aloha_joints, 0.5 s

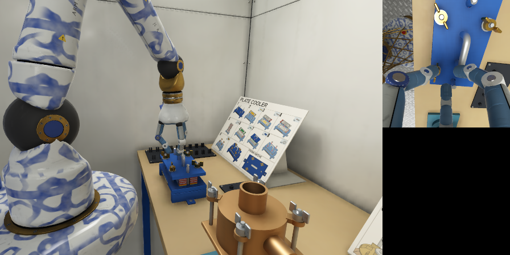R joints -12 9 5 130 -3 38 58, 392 94 994, 7 0 -100, 79 -62 6, 26, tips 0 -21 147, 18 11 147, -18 10 146. Torso joints 575. Base. Camera 53 -462 1232, 56 79 -25, 82 -57 2
[-0.209, 0.150, 0.089, 2.267, -0.061, 0.659, 1.008, 0.18, 0.000, -0.021, 0.147, 0.018, 0.011, 0.147, -0.018, 0.010, 0.146, 0.575, 0.000, 0.000, 0.000]

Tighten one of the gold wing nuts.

[-0.083, 0.263, 0.249, 2.114, -0.100, 0.762, -0.026, 0.18, 0.000, -0.021, 0.147, 0.018, 0.010, 0.147, -0.018, 0.010, 0.146, 0.575, 0.000, 0.000, 0.000]
